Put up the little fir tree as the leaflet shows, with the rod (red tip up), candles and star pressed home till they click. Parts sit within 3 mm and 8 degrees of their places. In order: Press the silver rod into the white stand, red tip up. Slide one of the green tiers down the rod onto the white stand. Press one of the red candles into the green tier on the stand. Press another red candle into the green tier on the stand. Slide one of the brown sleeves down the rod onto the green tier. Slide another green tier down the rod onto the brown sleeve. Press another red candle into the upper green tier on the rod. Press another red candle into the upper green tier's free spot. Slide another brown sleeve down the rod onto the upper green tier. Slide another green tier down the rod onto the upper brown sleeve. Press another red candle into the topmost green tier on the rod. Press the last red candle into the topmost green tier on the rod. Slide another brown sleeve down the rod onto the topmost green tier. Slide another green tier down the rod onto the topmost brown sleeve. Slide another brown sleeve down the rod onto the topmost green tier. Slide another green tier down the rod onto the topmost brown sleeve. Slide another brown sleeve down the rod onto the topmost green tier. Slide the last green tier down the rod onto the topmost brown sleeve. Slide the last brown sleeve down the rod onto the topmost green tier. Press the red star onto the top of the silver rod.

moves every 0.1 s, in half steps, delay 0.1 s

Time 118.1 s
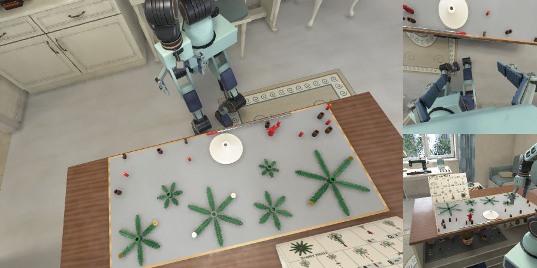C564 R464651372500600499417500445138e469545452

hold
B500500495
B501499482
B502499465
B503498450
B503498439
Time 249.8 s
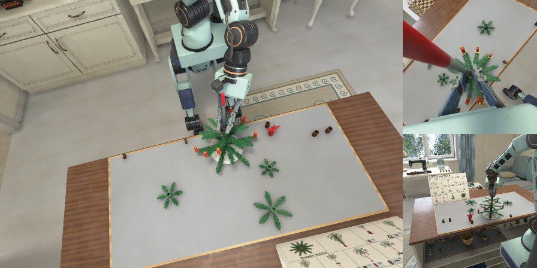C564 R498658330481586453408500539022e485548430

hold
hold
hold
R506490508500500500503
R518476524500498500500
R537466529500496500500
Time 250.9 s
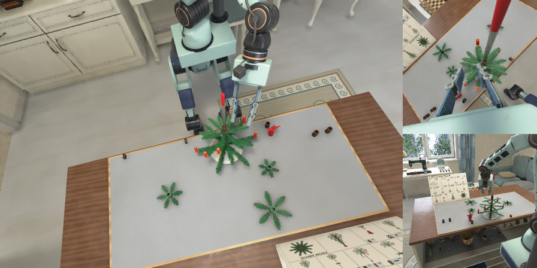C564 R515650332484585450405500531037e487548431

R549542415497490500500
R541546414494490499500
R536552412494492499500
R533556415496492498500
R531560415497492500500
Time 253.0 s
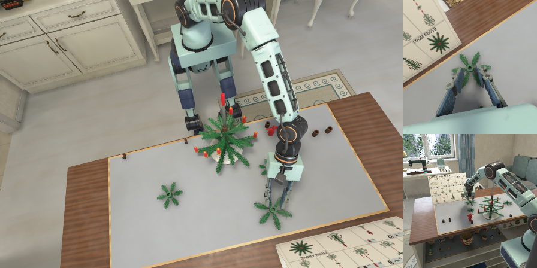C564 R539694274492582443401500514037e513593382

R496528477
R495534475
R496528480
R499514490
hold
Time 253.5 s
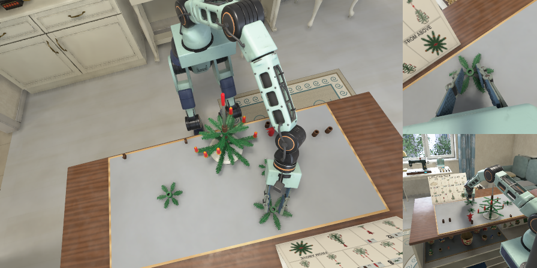C564 R538700269492582443401500515037e513600378

hold
R500500500500500500463
hold
hold
hold
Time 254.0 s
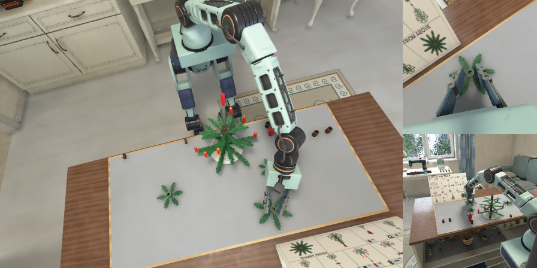C564 R538701269492582443401500515029e513601378

hold
hold
hold
hold
R498474501500504500500
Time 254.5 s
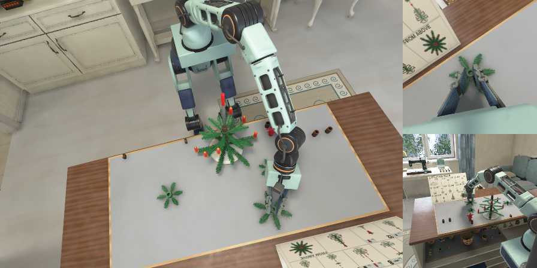C564 R538701269492582443401500515021e513601378

R498446504500508500500
R495418512500514500500
R490406519500518500500
R486396524500524500500
R483396530500528500500
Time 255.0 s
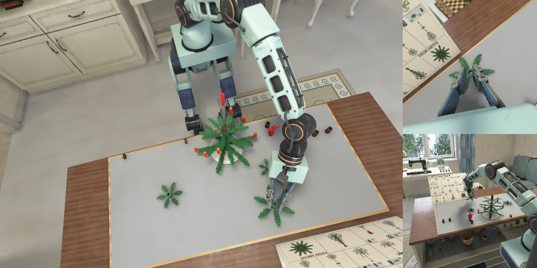C564 R537683272486582444403501526021e513592383

R481398534501530502500
R478400536501530502500
R478402536501530502500
R477404538500530500500
R476402540498528501500
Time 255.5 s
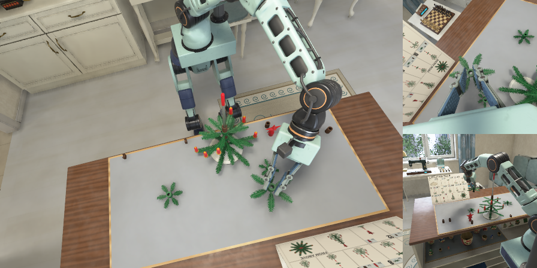C564 R531656281472582450413501550021e513580392

R475400542500526503500
R472404541501524502500
R469408541501522502500
R469406544501522502500
R470408546501520502500
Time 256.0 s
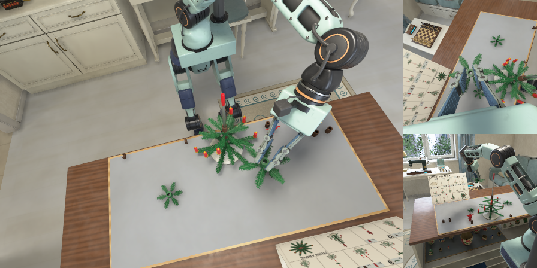C564 R524630293461582458426501568021e511572400

R469406544500522500500
R467408545500524500500
R467410548501528502500
R465414552501530502500
R460430564501532502500
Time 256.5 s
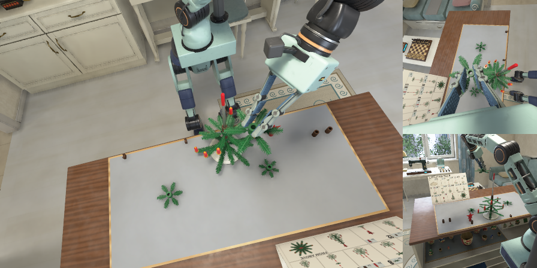C564 R515605306453582467443501582021e508567404

R452452577501532502500
R448478585500526503500
R448500585500518500500
R457512567500510500500
R472514544
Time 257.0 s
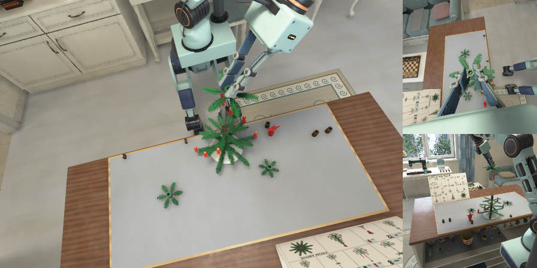C564 R502597326447582478463501593021e502557417

R488508520503502500500
hold
R500500500
hold
hold
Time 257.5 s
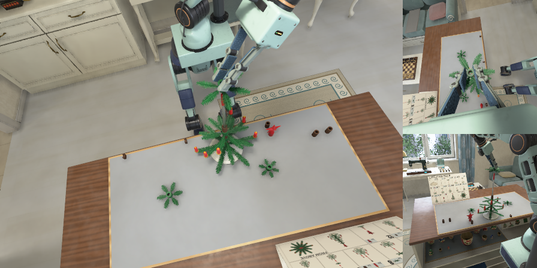C564 R500599330447582479464500593021e497554422

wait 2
R500514500
R497528500
R498530501
R498524501
R500526500
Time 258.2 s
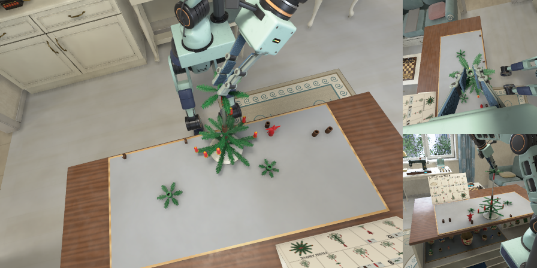C564 R499603330446582479464500593021e497553423

R500536500
R500560500
R500580500
R500594500
R498598501
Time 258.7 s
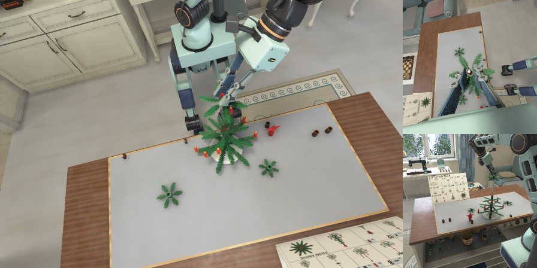C564 R499617330446582479464500593021e498553423

R498602501e508510485
R498598501e510512481
R498586501
R498570501
R498548501
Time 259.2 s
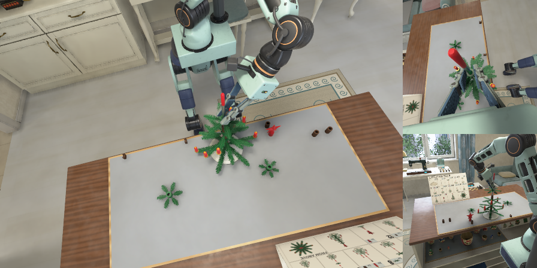C564 R499643330446582479464500593021e501556419

R498530501
R498512501
hold
hold
hold
R500502500500500500516
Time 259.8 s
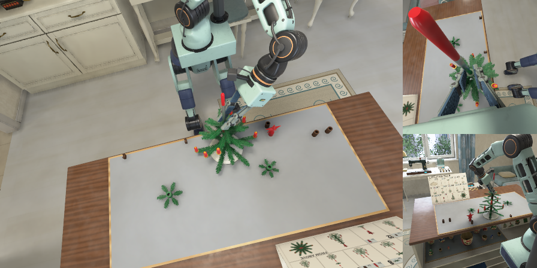C564 R499650330447582479464500593021e503557417

hold
hold
hold
R503496500500500500497
R521488506500498500500
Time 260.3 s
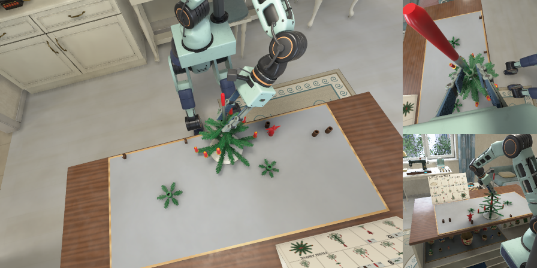C564 R499650330447582479464500593037e503558417

R543480514500494500500
R569482521500486500500
R590492524500480500500
R600504523501476502500
R600514521501476502500
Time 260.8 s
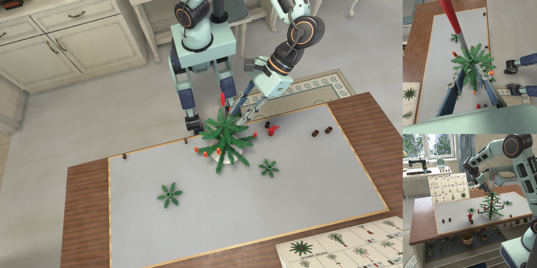C564 R513647335449582474455501589034e505557421

R600522521500474500500
R599530522499472498500
R596534522499472498500
R595540520502472499500
R593544519500474500500
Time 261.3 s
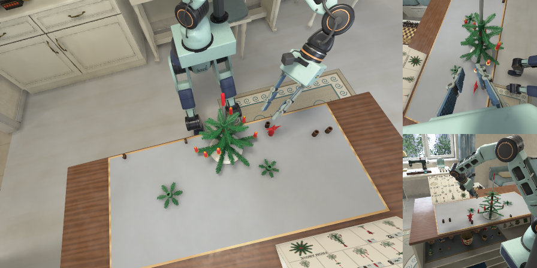C564 R540653341456582462435500576034e514561423

R591546518500474500500
R591546518500474500500
R591550518500476497500
R591552518500478497500
R589552517500478500500
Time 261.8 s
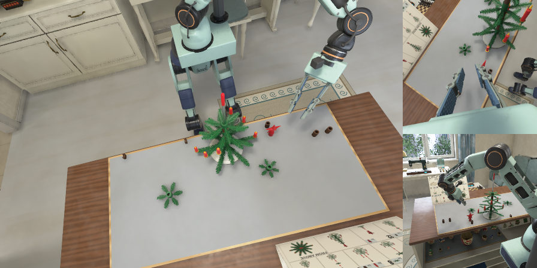C564 R565666346466582453419500558034e525568423

R589552517500480500500
R591554515499480498500
R588554515500482497500
R586556512500484497500
R582558508499484498500
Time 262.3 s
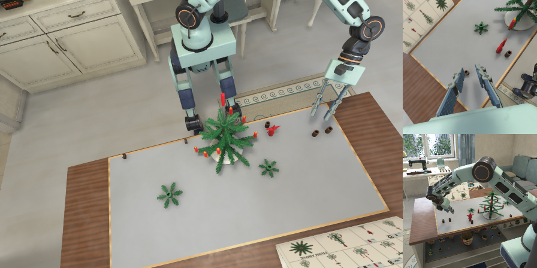C564 R589680351475582448410499543034e539582423

R575560505499484498500
R551550499500488500500
R526538491500490500500
R509520492
hold
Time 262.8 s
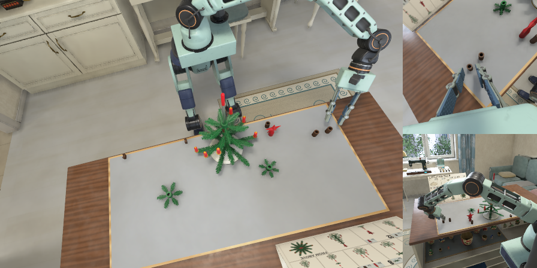C564 R605694351481582446405499532034e548598422

hold
hold
hold
hold
hold
R493514488
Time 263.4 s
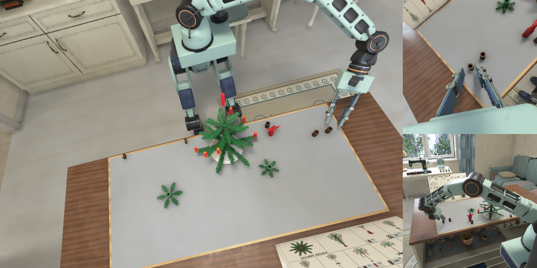C564 R606695351482582446405500531034e548598422

R485528476
R484534474
R492528481
R497516490
hold
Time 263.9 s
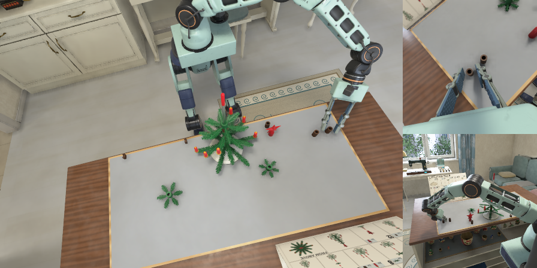C564 R603701346481582446405499532034e548601419

hold
R501500502499500498466
hold
hold
hold
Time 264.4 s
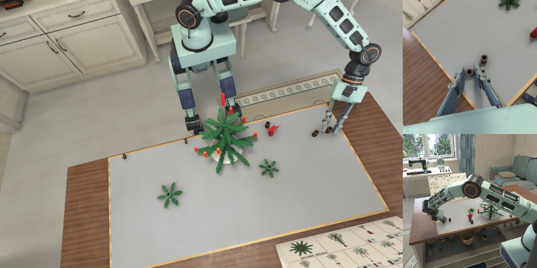C564 R603702346482582445405500532022e548601419

hold
hold
hold
hold
R492474499501496502500
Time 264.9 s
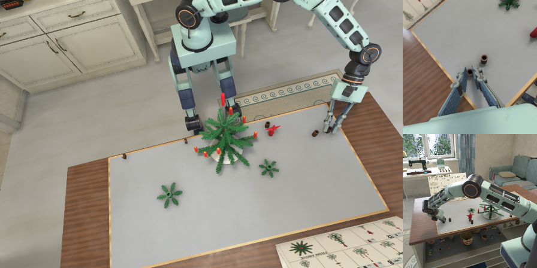C564 R603702346482582445405500532017e548601419

R482448497501490502500
R465424493502484499500e453416500
R451416488502482499500e436402501
R440412487501478502500e427400506
R436414488501478502500e421408508
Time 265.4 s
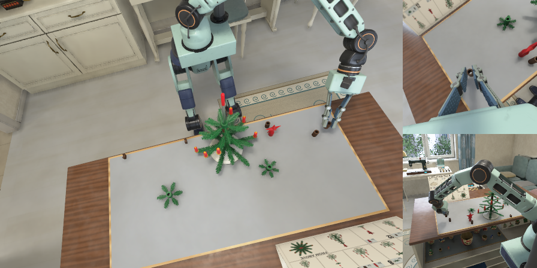C564 R595685344490582443402501519017e539584420

R430418488501478502500
R429418486501478502500
R429420486501476502500
R430422485501476502500
R428422485501476502500
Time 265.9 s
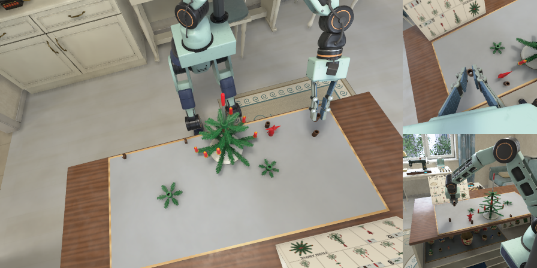C564 R576662340503582442400500495017e515561423

R428422485503474500500
R428422485502474499500
R428424482500474500500
R428426482501472502500
R425424482501470502500
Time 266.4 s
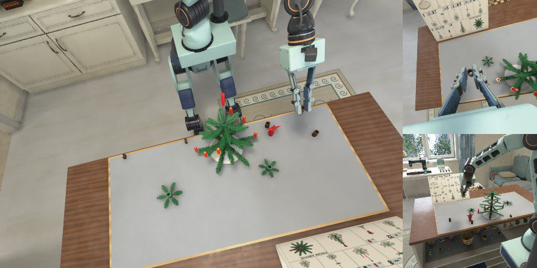C564 R556641336517582445404500471017e490549431

R423424483501468502500
R422426484501468502500
R420428486501468502500
R420430488500466500500
R418430492500466500500
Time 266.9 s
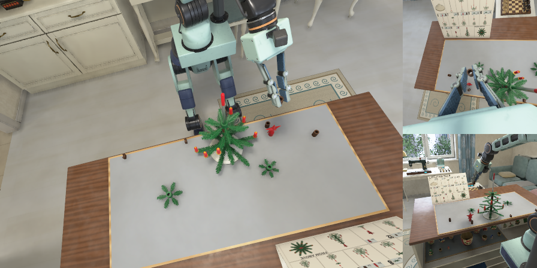C564 R535621332532582452417500445017e476546441

R417430494500466500500
R415434498500466500500
R412440498500466500500
R406448500501466502500
R408460499501468502500
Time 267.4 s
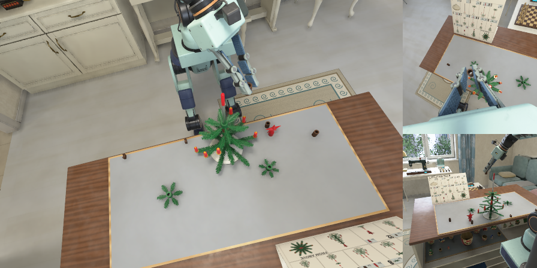C564 R512603331545581464438500422017e471545444

R426482499503476500500
R449502498503484500500
R476510499501492502500
hold
hold
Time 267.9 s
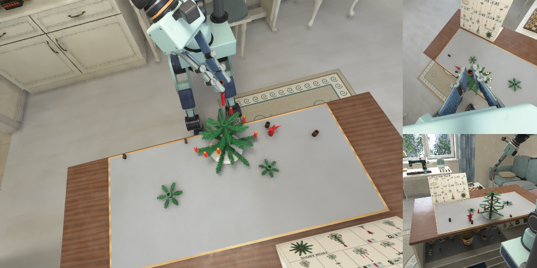C564 R497600331550582472451500413017e471546437

hold
hold
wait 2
R503512497
R507522496
R507524496
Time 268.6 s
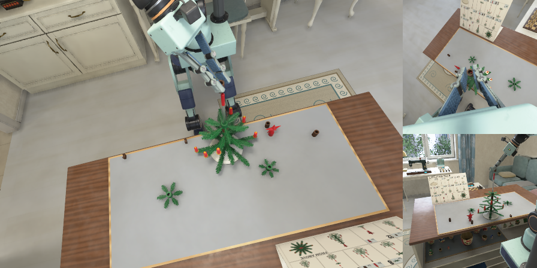C564 R497601331550582472451500413017e471546437

R502524499
R498536501
R500554500
R500576500
R500594500
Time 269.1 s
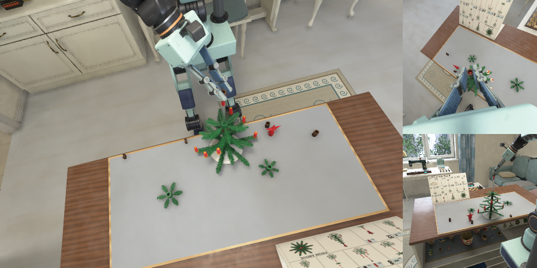C564 R498610330550582472451500413017e471546436

R500604500
R500602500
R500590503
R500574500
R500552500
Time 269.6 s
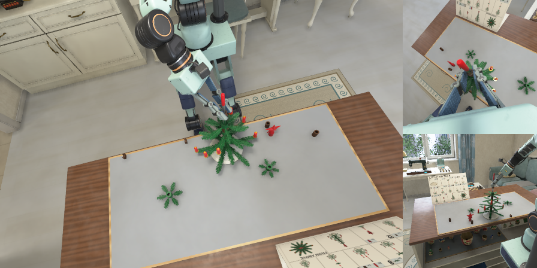C564 R498636330550582472451500413017e471547431

R500532503
R500514503
hold
R500504500
hold
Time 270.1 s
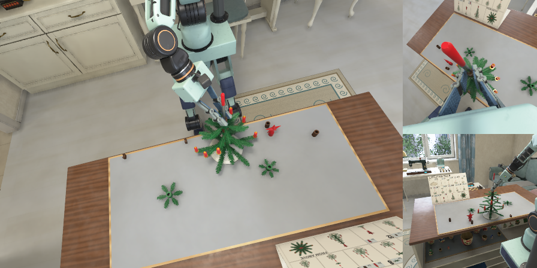C564 R498644330550582471451500413017e472548428

R500504500501498502517
hold
R500502500500500500500
hold
R497496503500500500503
